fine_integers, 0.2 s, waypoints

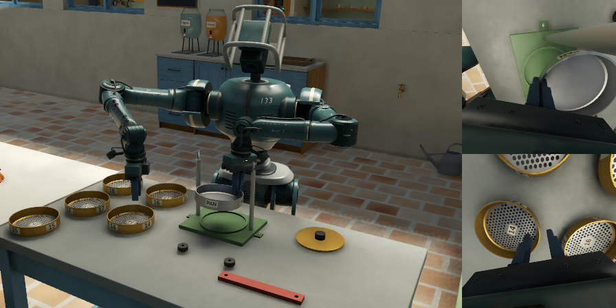R 415 -311 72, 0 0 -100, -97 -23 0, 32. L 386 24 118, 9 -6 -99, 83 -55 11, 3. Base. Camera 1784 341 727, -92 -22 -32, -24 97 3
41484,-31117,7193,24603,-19528,22,3152,38643,2365,11817,26837,14407,794,331,0,0,0

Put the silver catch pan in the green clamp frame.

41465,-31129,7123,24686,-19447,71,3152,36825,2955,8214,26622,14519,869,2,-61,-4,-4
